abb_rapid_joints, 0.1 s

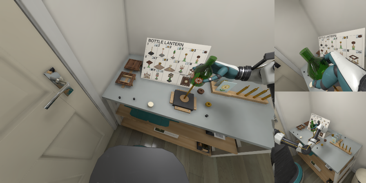R joints 32 56 95 117 -74 21, 510 -287 975, -23 89 -40, 97 26 1, 70, tips 15 7 124, 20 95 127, 4 89 125, -13 90 121, -28 102 103. Torso joints 234. Base. Head 4 46. Camera 137 0 1320, 59 5 -81, 7 -100 -1
MoveAbsJ [32.3,56.2,95.1,117.4,-74.4,21.0], vmax, fine, tool0;
g_MoveTo 70.2;
Set_thumb [15.0,6.9,124.4];
Set_index [20.4,95.1,127.3];
Set_middle [3.7,89.0,125.5];
Set_ring [-13.0,89.9,121.3];
Set_little [-28.1,102.2,103.1];
Set_torso [234.1];
Set_base [0.0,0.0,0.0];
Set_head [3.8,45.9];

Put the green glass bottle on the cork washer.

MoveAbsJ [29.9,54.3,93.4,116.3,-74.3,17.8], vmax, fine, tool0;
g_MoveTo 55.2;
Set_thumb [18.3,50.9,114.4];
Set_index [20.1,79.5,129.3];
Set_middle [4.0,73.4,123.4];
Set_ring [-12.8,87.5,121.5];
Set_little [-28.1,102.7,103.1];
